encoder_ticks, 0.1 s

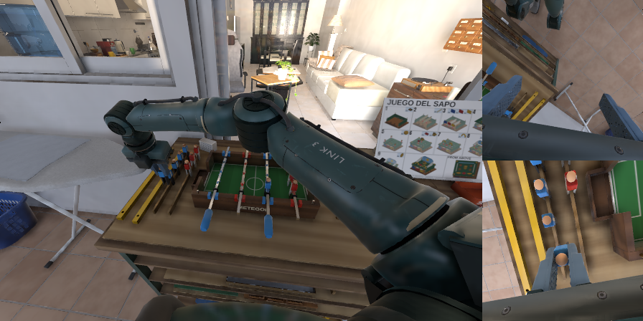R joints 98 -8 -105 49 91 -81 -95, 584 44 120, 22 -12 -97, -46 -89 0, 16. L joints 3 135 40 116 149 -97 46, 266 232 394, 0 0 -100, 0 100 0, 110. Torso joints 403. Base. Head -22 38. Camera 109 -32 484, 73 -30 -61, -37 -93 0
3157,1956,854,2609,3088,1122,968,16,2078,3587,2501,3369,3743,943,2576,110,403,0,0,2048,1798,2479

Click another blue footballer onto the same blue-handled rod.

3196,2073,859,2770,3090,1114,1007,0,2078,3588,2502,3367,3744,941,2575,110,402,0,0,2048,1799,2479
